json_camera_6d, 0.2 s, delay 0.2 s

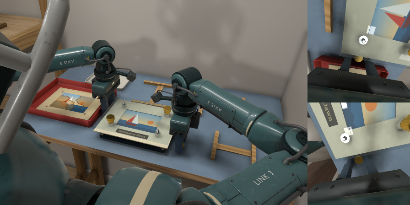R 79 119 754, -1 82 57, 31 -54 79, 36. L -155 21 890, -2 83 56, -31 53 -79, 37. Base. Camera 546, 2 -82 -57
{"right": {"position": [0.079, 0.119, 0.754], "rotation": [-0.951, -0.185, 0.246, 0.308, -0.537, 0.786], "gripper": 0.036}, "left": {"position": [-0.155, 0.021, 0.890], "rotation": [0.950, 0.190, -0.248, -0.312, 0.530, -0.789], "gripper": 0.037}, "base": [0.000, 0.000, 0.000]}

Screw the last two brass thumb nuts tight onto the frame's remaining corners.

{"right": {"position": [0.078, 0.124, 0.758], "rotation": [-0.951, -0.186, 0.246, 0.308, -0.538, 0.784], "gripper": 0.036}, "left": {"position": [-0.156, 0.027, 0.893], "rotation": [0.950, 0.190, -0.249, -0.312, 0.531, -0.788], "gripper": 0.037}, "base": [0.000, 0.000, 0.000]}
